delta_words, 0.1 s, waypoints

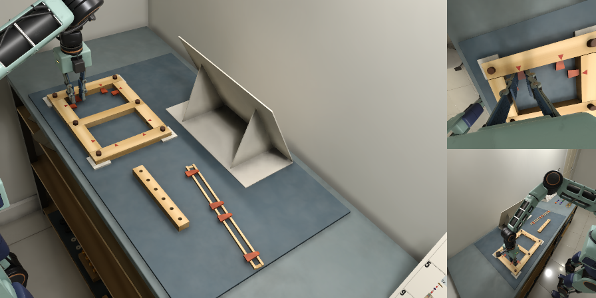R -386 940 1217, -4 100 6, 80 0 60, 20. Base. Camera 974, 7 68 73, 99 -10 0

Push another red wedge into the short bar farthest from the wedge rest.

R up 2 tipnear 3 tipright 2 close 2 B501500500
